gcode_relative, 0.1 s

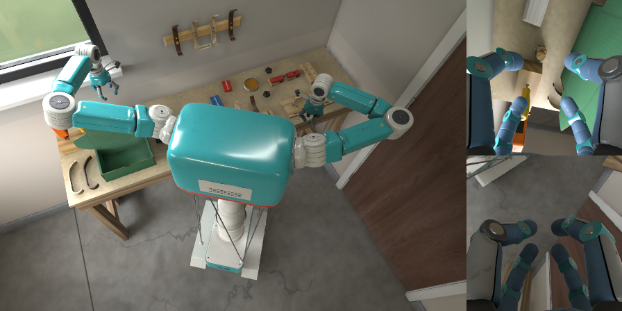R 307 -282 247, 0 0 -100, 29 -96 0, 24, tips 0 -18 123, 19 0 123, 0 19 123, -18 0 124. L 228 599 299, 0 -1 -100, 10 -100 1, 56, tips 0 34 123, 35 0 123, 0 -35 123, -34 0 123. Base. Camera -547 -102 1363, 48 9 -88, 20 -98 1

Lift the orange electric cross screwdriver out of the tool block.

T1 G91 G1 X0.0 Y0.0 Z0.0 A0.0 B0.0 C0.0 S23.9
T2 G91 G1 X-13.1 Y24.0 Z-3.6 A-0.1 B0.0 C3.1 S55.6
